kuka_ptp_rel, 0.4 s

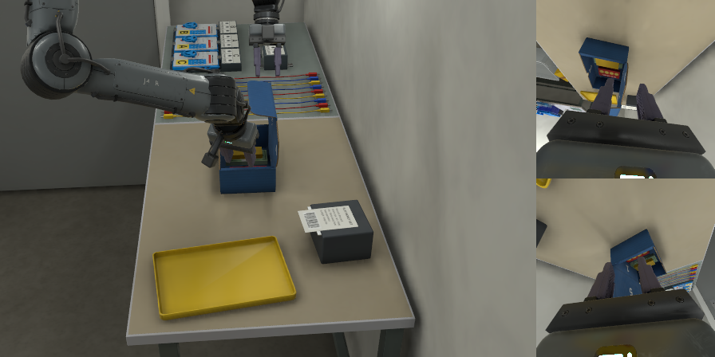R joints -9 38 -20 95 -52 -25 14, 330 -215 153, 17 46 -87, -91 41 4, 42. L joints 42 40 -75 79 -51 0 22, 431 141 194, -4 -53 -85, 100 -4 -2, 42. Torso joints 702. Base. Camera 254 -1438 913, 9 83 -56, 99 -11 0

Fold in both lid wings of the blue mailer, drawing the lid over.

R: PTP_REL {A1 20.92, A2 -2.08, A3 -7.04, A4 -13.75, A5 -16.10, A6 6.00, A7 -8.90}
R: GRIP(41.8)
L: PTP_REL {A1 -0.12, A2 0.02, A3 -0.01, A4 0.13, A5 0.07, A6 -0.06, A7 0.05}
